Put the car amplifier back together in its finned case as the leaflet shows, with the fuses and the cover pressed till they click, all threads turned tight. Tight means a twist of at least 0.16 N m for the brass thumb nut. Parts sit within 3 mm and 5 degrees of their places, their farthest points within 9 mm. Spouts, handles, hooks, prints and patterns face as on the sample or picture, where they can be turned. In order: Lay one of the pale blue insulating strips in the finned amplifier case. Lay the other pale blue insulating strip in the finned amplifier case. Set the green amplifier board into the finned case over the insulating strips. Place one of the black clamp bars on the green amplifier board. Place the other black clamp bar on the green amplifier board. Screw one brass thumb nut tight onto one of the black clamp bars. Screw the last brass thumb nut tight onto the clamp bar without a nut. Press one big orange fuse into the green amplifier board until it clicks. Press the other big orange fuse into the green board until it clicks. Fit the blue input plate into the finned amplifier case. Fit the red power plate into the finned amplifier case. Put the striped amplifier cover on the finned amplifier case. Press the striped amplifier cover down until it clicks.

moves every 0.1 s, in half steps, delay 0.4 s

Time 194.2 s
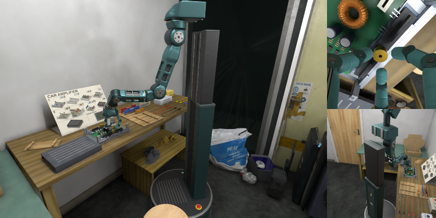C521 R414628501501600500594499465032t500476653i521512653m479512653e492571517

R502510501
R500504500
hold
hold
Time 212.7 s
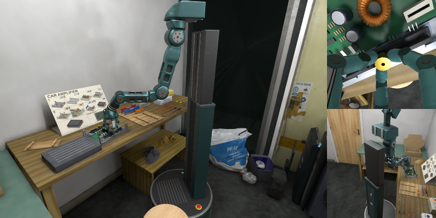C521 R414632502500600500600500493019t500485650i516510652m484509651e495571519

R498498496502592501500
R497498498500590500500
R497498498500590500500t500516492i476485484m520488487
R498498499500590500500
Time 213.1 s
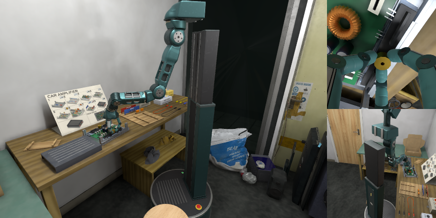C521 R414633502501600500576499435018t500484650i516509651m485509651e488569515

R498498499502562501500
R498498499503528499500i476485484m519488488
Ri476485484m519488488
Ri476485484m519488488
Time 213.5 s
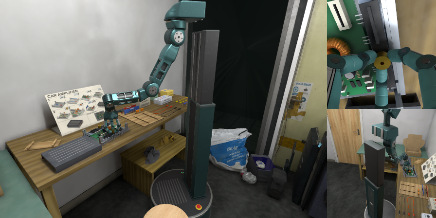C521 R414633501500600500520500402018t500483651i516509651m486508650e477563509

Rt500514493i480487487m516490490
Rt500506497i491494495m507495496
Rt500499500i500500501m499500500
Rt500499500i501500500
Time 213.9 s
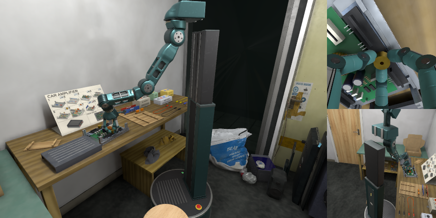C521 R414633501500600501493501400018t500483651i516509651m485508651e472560508

Rt500499500i501501500m499501500
Rt500499500m499501500
Ri500500499
hold
hold
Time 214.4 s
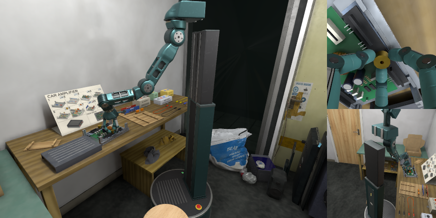C521 R414632501500600501492501400023t500480651i519511652m484509651e472560508

hold
R502478501t500498501i500500501m498501501
R501454506499500502500
R509440527498498508500m498501501
R520440552496498514500
R530454577496500521500
R536472595499502528500
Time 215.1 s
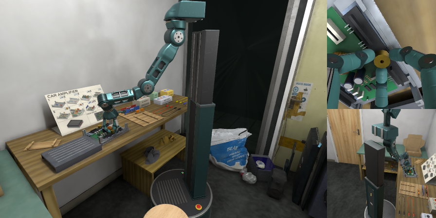C521 R414630501500600501492501400025t500479652i519511652m483510651e472560508

R539488604502502532500
R538496606506504532500
R538500603509504520500
R536500602510504506500
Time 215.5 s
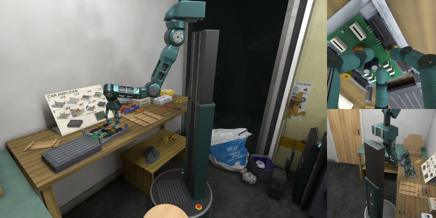C521 R417618511490599498492497400027t500478652i519511653m481511652e484567515

R533500603513504498500
R533502603512504496500
R535502604511504497500
R535502604511504497500
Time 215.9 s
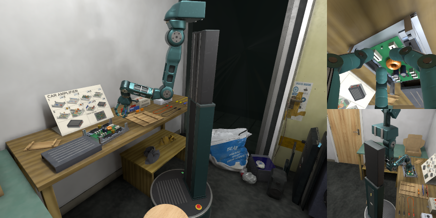C521 R424616534470595501491498400027t500478652i519511653m481511652e504574524

R535500604510504495500
R533500603509504494500
R531500603500504484500
R530502605491502473500
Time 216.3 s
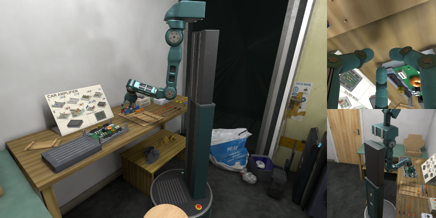C521 R432617557471595509488506401027t500478652i519511653m481511652e511574526

R528504607486502470500
R530508605483502473500
R530514596486502480500
R529524583489500487500
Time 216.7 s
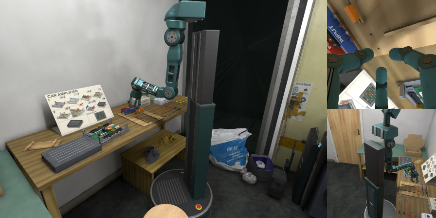C521 R440617580478597514486511402027t500478652i519511653m481511652e509574529

R518534551494500494500
R507538519
R502526501
hold
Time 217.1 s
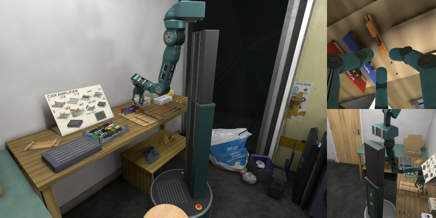C521 R446619602497600502486501401027t500478652i519511653m481511652e496570542

hold
hold
R500504500500506500500
R500506500501510498500
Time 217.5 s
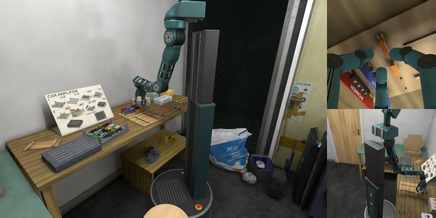C521 R449626609500600499486499401027t500478652i519511653m481511652e494569547

R498506499503512499500
R498506499502512501500
R501508498500508500500
R500508500
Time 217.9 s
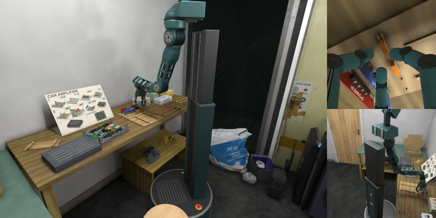C521 R449626609500600499485499401027t500478652i519511653m481511652e494569546

R500516500
R500524500
R500522500
R500516500t500503500i497498499m502499500
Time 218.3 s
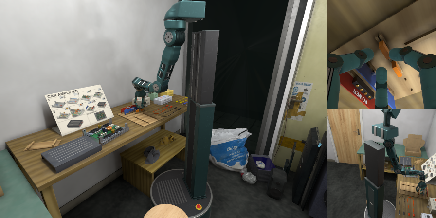C521 R449628609500600500477500403027t500478652i519511653m481511652e493569547

R500512500t500505500i495497499m504498500
R500508500t500505500i495497500
R500504500t500505500i496498500m504498500
Rt500505500i496498500m504498500
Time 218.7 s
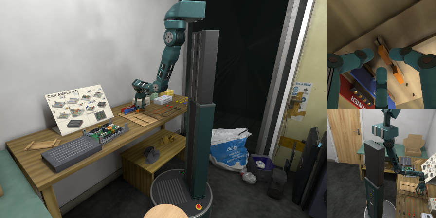C521 R449632609500600500477500403027t500478652i519511653m481511652e493568547

Rt500505500i501500500m504498500
Rt500505500m504498500
Rt500505500m504498500
Rt500501500m504498500
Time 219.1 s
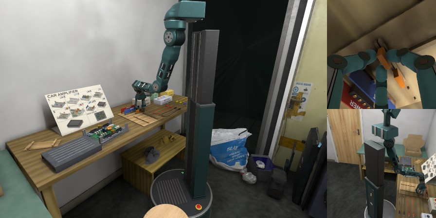C521 R449634609500600500477500403017t500484652i515509653m485509652e493568547

Rm504498500
Rm504497500
Rt500501499i498499499m501500499
Rt500506497i492496496m506496496
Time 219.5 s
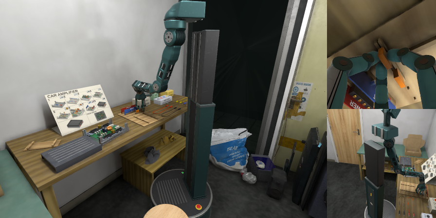C521 R449634609500600500477500403011t500489653i516509653m489506652e493568547

Rt500511495i486492493m512493492
Rt500513493i483490490m516491489
R500496500t500511494
R500476500m514492490
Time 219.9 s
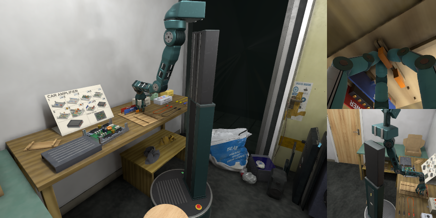C521 R449634609500600500477500403009t500489653i516509653m492505653e493568547

R498454496502500501500
R491438476506498506500m514492491
R483434452511496509500
R474450428517496518500
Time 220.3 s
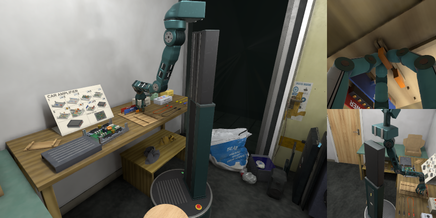C521 R449634609500600500477500403004t500493651i515509652m494504651e493568547

R469470413520496524500
R468486410519496526500
R466494414515494526500
R464498410505494519500
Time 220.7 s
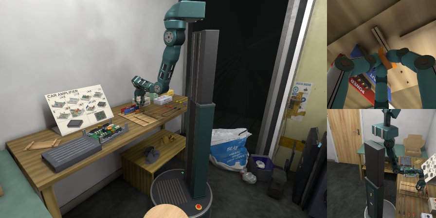C521 R447622604496600505478504402004t500493651i515509652m494504651e496570542

R460500405495494509500
R457502401491492504500
R457502398491492504500
R458500399491492504500
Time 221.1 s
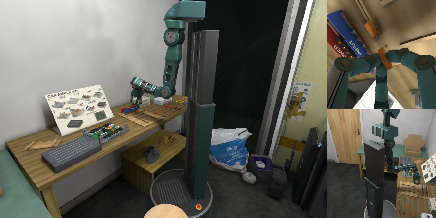C521 R438617583476595519480514403004t500493651i515509652m494504651e509574529

R459500402490492501500
R461500410488494488500
R461502418487494476500
R460504419489494468500
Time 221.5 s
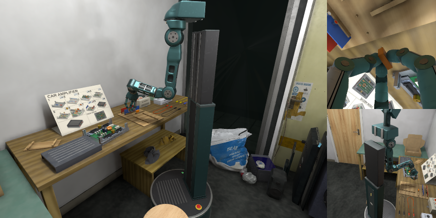C521 R429617561471595513485509402004t500493651i515509652m494504651e507574527

R460506419493496465500
R461514418495496469500
R466522421499498476500
R480532448499498486500
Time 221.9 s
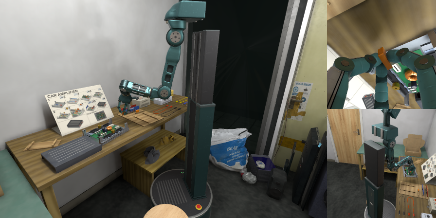C521 R422617543479598505489503401004t500493651i515509652m494504651e498572525

R492536479
R499524497
R502508501
hold
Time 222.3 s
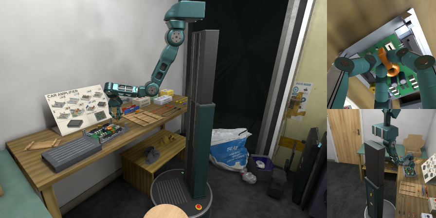C521 R415621526501600503492503400004t500493651i515509652m494504651e478565519

hold
R497508501499498497500
R497514501499498494500
R497512501499498494500
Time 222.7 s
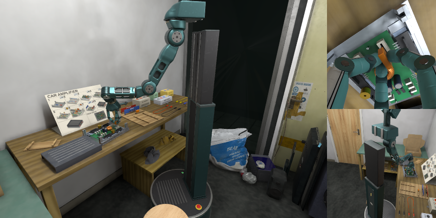C521 R414626523504600502493502400004t500493651i515509652m494504651e475563517

R497508501
R500506500
R501504498
R501504498
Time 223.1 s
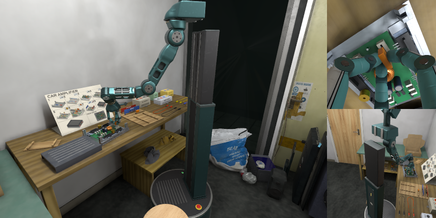C521 R414627523506600502494502400004t500493651i515509652m494504651e474563517

R500504500
hold
hold
R500502500t500513492i480488488m518490487
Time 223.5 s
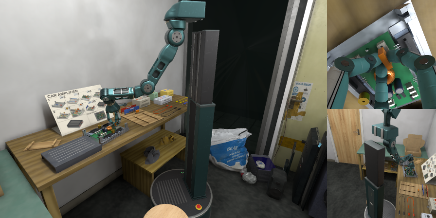C521 R414629523507600501495502400004t500493651i515509652m494504651e473562517

R500504500t500523485i468482476m529483475
R500506500t500528479i462478467m535480465
R500506500t500528478i462478466
R500508500
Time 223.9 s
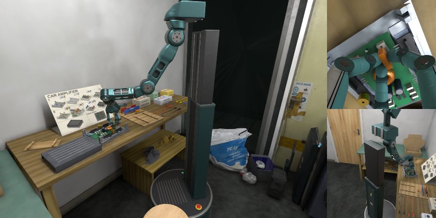C521 R414629523507600501495502400004t500493651i515508652m494503651e473562517

R502510501m534480465
R502514501
R502518501
R502518501t500527479
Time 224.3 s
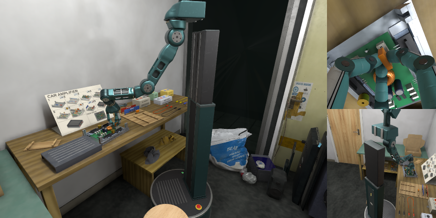C521 R413630523506600501495502400002t500494650i514508651m495503651e472562517

R502518501
R502520501
R502518501
hold
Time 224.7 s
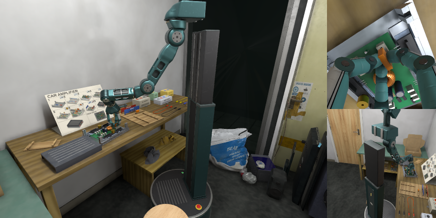C521 R413631523506600501495502400002t500494650i514508651m495503650e472562517

hold
R500510500
R500506500t500527480i463479468m534481466
R500504500t500519487i470483478m526485477
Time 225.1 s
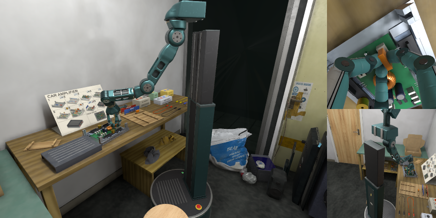C521 R414632523506600501495502400002t500494650i514508651m495503650e472561517

R498500499t500502497i487492493m506496494
Rt500489502i500500501m491505501
Rt500489502i502501501m489506502
Rt500489503m489507503
hold
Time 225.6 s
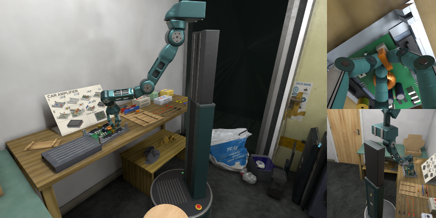C521 R414632523507600501494502400002t500494650i514508651m495503650e472562517

R499500502t500499500m498501500
Rm499501501
R499498502t500497500i503501500m496502501
R500478500i503502500m495503501
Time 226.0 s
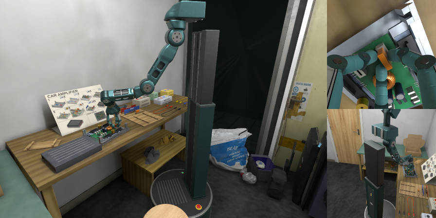C521 R414632522507600501495502400019t500483652i516509653m485508652e472562517

R501458503501500503500m495503501
R508446521500502512500m498501500
R519444542500504519500m501500500
R527456556500504526500
R529474564501504533500
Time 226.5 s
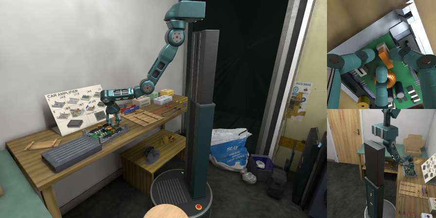C521 R413630523506600501495502400026t500479652i519511653m482511653e473562517

R529488564504504535500i499500500
R527492563508504533500
R528496573510506522500
R532498585508508510500
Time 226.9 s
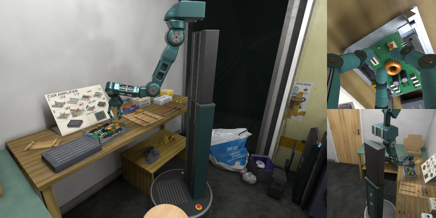C521 R416619530493600501492501400029t500478653i520511653m480511653e484568521

R534500594508508502500
R534502598508508498500
R535502599509510496500
R535500596508510495500
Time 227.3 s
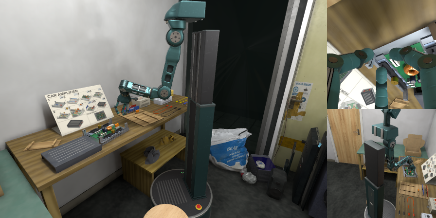C521 R421617546471595506489503401028t500478653i519511653m481511653e501573526

R531500587501508487500
R525500578493506477500
R521504576486504473500
R523508577483504471500
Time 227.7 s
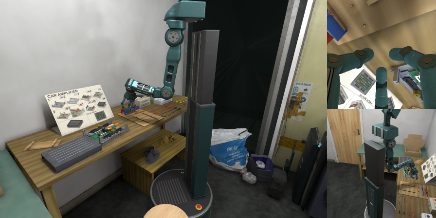C521 R429617567471595513482508402028t500478653i519511653m481511653e506574528

R525516578484504476500
R523524573487504483500
R517534545494504491500
R507536519499502497500
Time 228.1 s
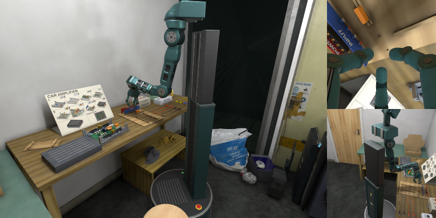C521 R435617585486599509479506402028t500478653i519511653m481511653e498572534

R502524501
hold
hold
R500500500
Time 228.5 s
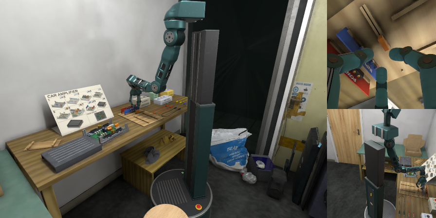C521 R440623599499600499477499403028t500478653i519511653m481511653e490568544

R500502500
R500512500
R503520499
R500524500501500498500
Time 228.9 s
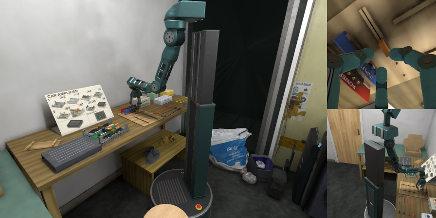C521 R440626600500600500477500403028t500478653i519511653m481511653e490568544

R500526500
R500522500
R500518500t500503500i497498500m503498500
R500512500t500505500i495497500m505497500
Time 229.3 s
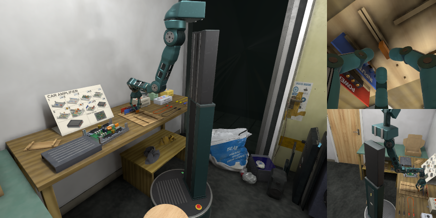C521 R440628600500600500477500403028t500478653i519511653m481511653e490568544

R500508500t500505500m505497500
Rt500505500i495497500m505497500
Rt500505500i495497500m505497500
Rt500505500i499499500m505497500
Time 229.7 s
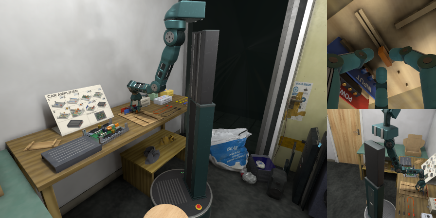C521 R441633600500600500476500403027t500478653i519511653m481511653e490568544

Rt500506500
Rt500506500m501500499
Rt500506500
Rt500503498i492495496m507496497
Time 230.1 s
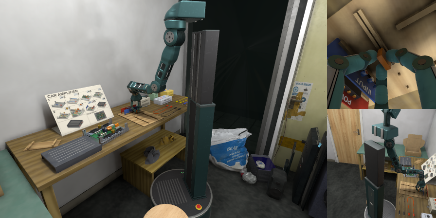C521 R441634600500600500477500403014t500485653i514508653m487507653e490568545

Rt500507495i485492492m513493494
Rt500511492i479488488m517490490
Rt500512493i480489489m516491490
hold
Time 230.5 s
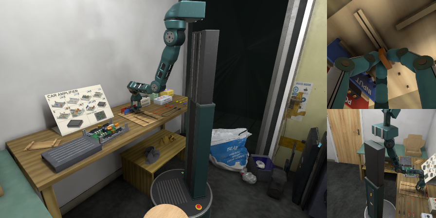C521 R441634600500600500477500403010t500491654i515509654m489506653e490568545

hold
R500480500500502500500
R498462499500504500500
R496454495501514503500
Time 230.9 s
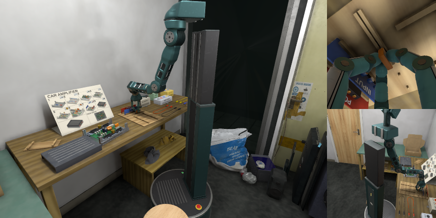C521 R441634600500600500477500403004t500492651i514508653m494504651e490568545

R494452487503526507500
R488456469508536514500
R482464454512544522500
R477472446514546534500
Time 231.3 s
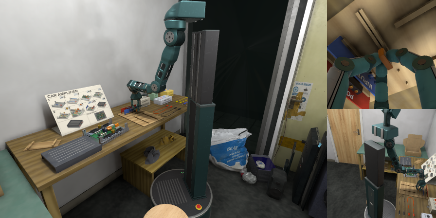C521 R440630600500600500475500403004t500492651i514508653m494504651e490568544

R476482443513542543500
R477490446507540546500
R479496450499542548500
R478498451489544545500
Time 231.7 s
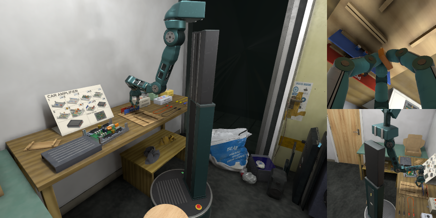C521 R438620594490599507451502413004t500492651i514508653m494504651e491569541

R477500453480546537500
R476500455474550531500
R477500458469550528500
R480500460465550526500
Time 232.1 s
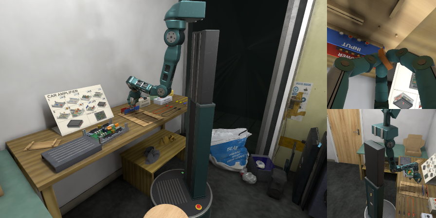C521 R432617582462590520428485432004t500492651i514508653m494504651e501573532

R481500462465550523500
R483500463464550520500
R483500463463550517500
R480500464463552517500
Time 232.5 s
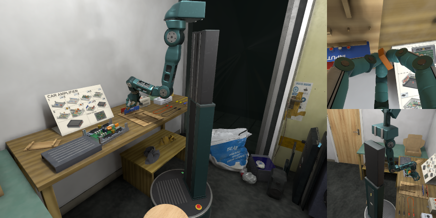C521 R427617572448583522416456467004t500492651i514508653m494504651e503573531

R480500464463552515500
R481500462461550514500
R481500462460550511500
R480500460460550508500
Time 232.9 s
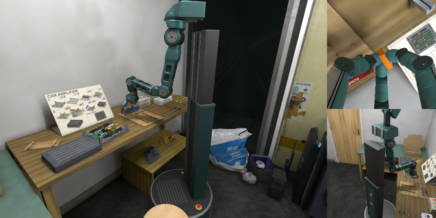C521 R423617564444580521421440513004t500492651i514508653m494504651e502573531

R478498459459550505500
R477500458459550498500
R477500458460548489500
R473500455461546479500
